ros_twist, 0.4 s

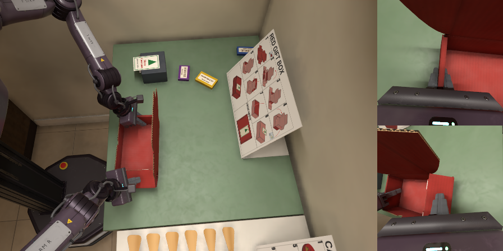R 462 -130 92, 45 40 -80, 15 -92 -37, 0. L 478 138 22, 43 -2 -90, -5 -100 0, 9. Base. Camera 625 -417 1055, 4 45 -89, 100 -9 0

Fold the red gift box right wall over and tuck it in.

right_twist: {linear: {x: -0.002, y: -0.003, z: -0.013}, angular: {x: 0.01, y: 0.01, z: -0.01}}
right_gripper: {position: 0.061}
left_twist: {linear: {x: 0.000, y: 0.000, z: 0.000}, angular: {x: 0.00, y: 0.00, z: 0.00}}
left_gripper: {position: 0.008}
cmd_vel: {linear: {x: 0.000, y: 0.000}, angular: {z: 0.000}}
